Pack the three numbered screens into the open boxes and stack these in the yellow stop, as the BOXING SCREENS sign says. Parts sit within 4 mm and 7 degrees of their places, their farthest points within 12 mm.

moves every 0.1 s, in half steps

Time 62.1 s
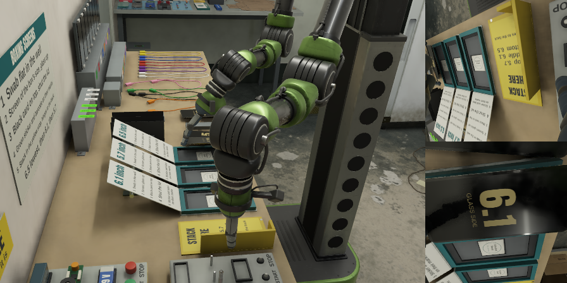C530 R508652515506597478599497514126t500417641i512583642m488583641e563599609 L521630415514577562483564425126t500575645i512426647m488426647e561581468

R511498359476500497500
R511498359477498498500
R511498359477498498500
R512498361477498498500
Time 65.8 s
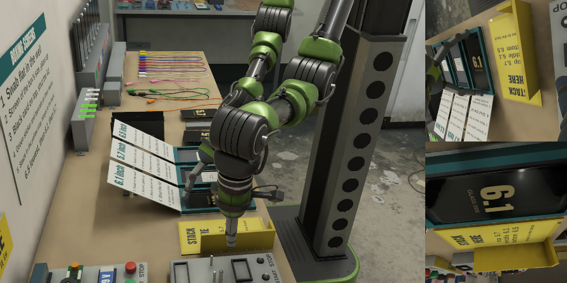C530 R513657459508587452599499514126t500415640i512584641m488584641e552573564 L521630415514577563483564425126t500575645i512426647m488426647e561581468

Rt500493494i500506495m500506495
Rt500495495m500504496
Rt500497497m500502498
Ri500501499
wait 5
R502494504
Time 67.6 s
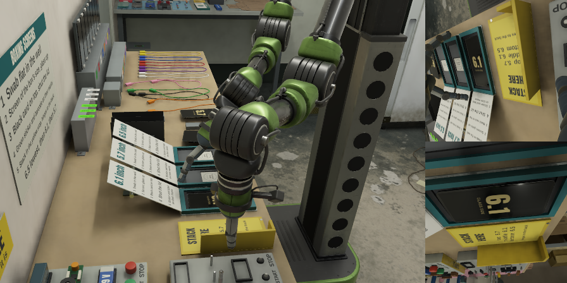C530 R511651471508589456599499514126t500409635i512590636m488590636e555585578 L521630415514577563483564425126t500575645i512426647m488426647e561581468

R491494642517498502500
R490496644517498502500
R490496644517498502500
R488496645517498502500
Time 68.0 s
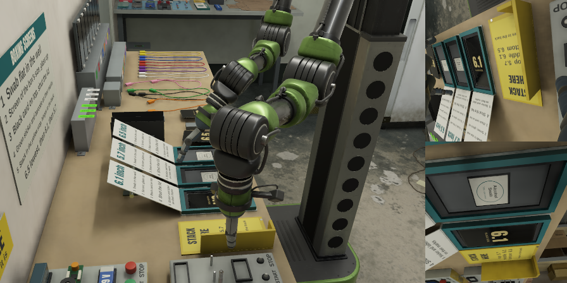C530 R509650493507593464599499515126t500409635i512590636m488590636e559594595 L521630415514577563483564425126t500575645i512426647m488426647e561581468

R490496644517498502500
R490496644517498502500
R490498644517498502500
R487498644517498502500
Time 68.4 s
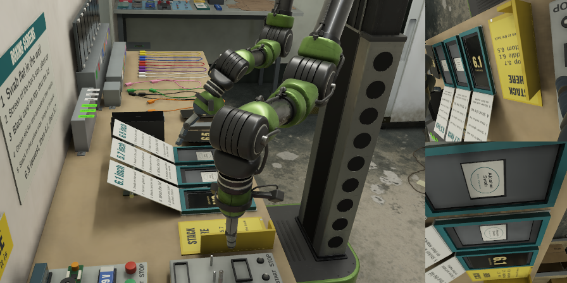C530 R506650516506596472599499516126t500409635i512590636m488590636e563599609 L521630415514577563483564425126t500575645i512426647m488426647e561581468

R490498644517498502500
R488496642517498502500
R490496644517498502500
R488496642517498502500
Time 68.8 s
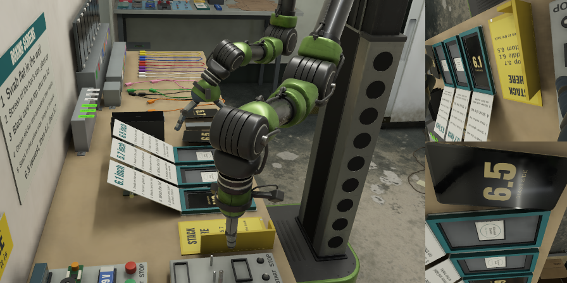C530 R504650536505598480599498517126t500409635i512590636m488590636e570601622 L521630415514577563483564425126t500575645i512426647m488426647e561581467

R488498645519498503500
R488498645519498503500
R490498644517498505500
R489498641516498503500
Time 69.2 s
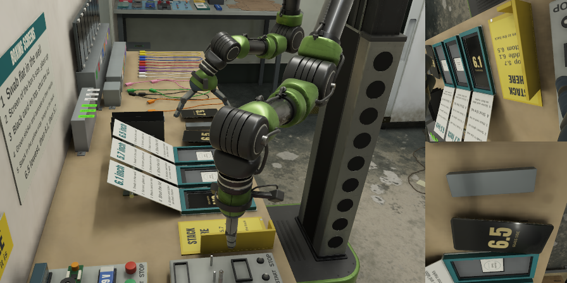C530 R501649562504599491598498518126t500409635i512590636m488590636e577601631 L521630415514577563483564425126t500575645i512426647m488426647e560581467

R489498635516498503500
R491498618514498502500
R494498591511498502500
R495498560
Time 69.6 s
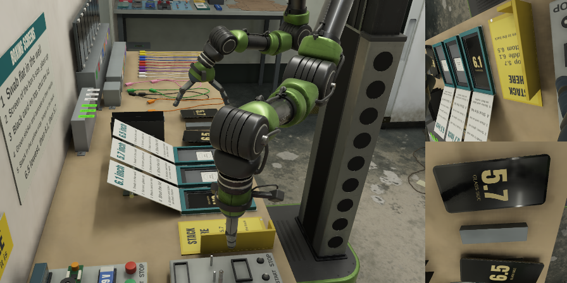C530 R499649581502600498598498519126t500409635i512590636m488590636e585600635 L521630415514577563483564425126t500575645i512426647m488426647e560581467

R498498533504500501500
hold
hold
hold
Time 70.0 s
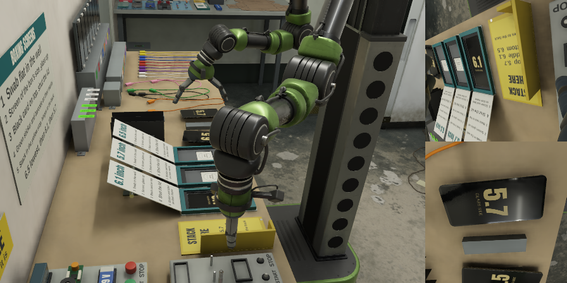C530 R498649585502600500598498519126t500409635i512590636m488590636e587599636 L521630415514577563483564425126t500575645i512426647m488426647e560581467

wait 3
R501500501
hold
hold
R503512497t500504503i500496503m500496503
R503526494501500499500
R501542490t500504503i500496503m500496503
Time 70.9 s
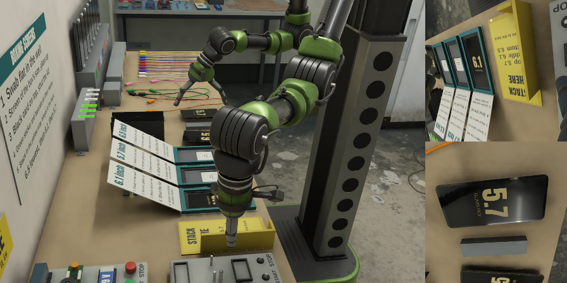C530 R498652584502600500598498519126t500412637i512587638m488586639e587600636 L521630415514577563483564425126t500575645i512426647m488426647e560581467

R499548489t500499500i500501500m500501500
R501548490500498500500t500502501i500498501m500498501
R502542491t500502502i500498502m500498502
R504530496i500497501m500498501
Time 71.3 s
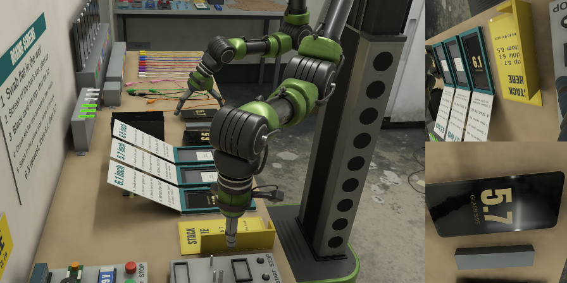C530 R498658582503600501598497520126t500414638i512586640m488585640e585600635 L521630415514577563483564425126t500575645i512426647m488426647e560581467

R503520497t500506503i500495502m500496502
Rt500501500i500499500m500499500
Ri500501500
Rm500501500
hold
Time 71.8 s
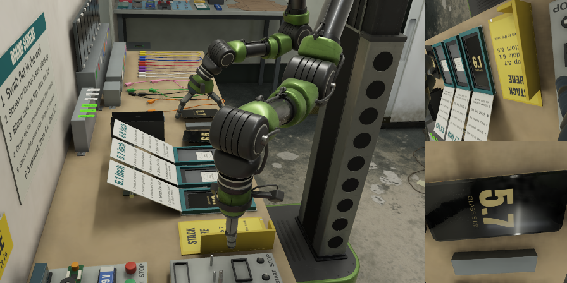C530 R498661582503600501598497520126t500415639i512584640m488584641e585600635 L521630415514577563483564425126t500575645i512426647m488426647e560581467

hold
Rt500506505i500492505m500493505
Rt500510506i500488506m500488506
Rt500511505i500489505m500489505
Rt500505502i500497502m500496502
Rt500507503i500496502m500495502
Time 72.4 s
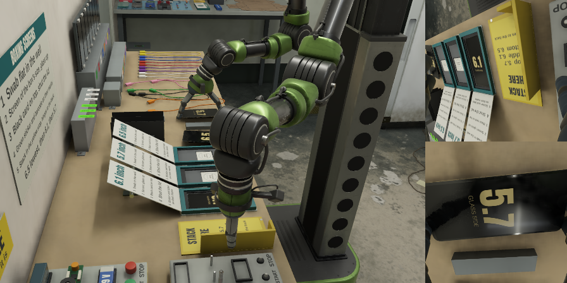C530 R498661582503600501598497520126t500422643i512578645m488577645e585600635 L521630415514577563483564425126t500575645i512426647m488426647e560581467

Rt500507503i500495502
Rm500494503
hold
hold
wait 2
